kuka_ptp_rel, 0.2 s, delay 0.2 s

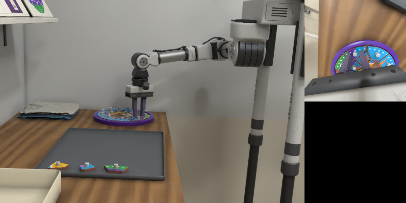R joints 96 87 -99 112 84 -82 -100, 588 -296 788, 1 0 -100, 90 43 0, 26. Torso joints 605. Base. Camera 730 1363 1184, -12 -97 -20, -99 11 4

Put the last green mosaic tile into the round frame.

PTP_REL {A1 -3.54, A2 -0.45, A3 1.13, A4 3.62, A5 -0.36, A6 -1.66, A7 17.39}
SET_torso({t1 -2.4})
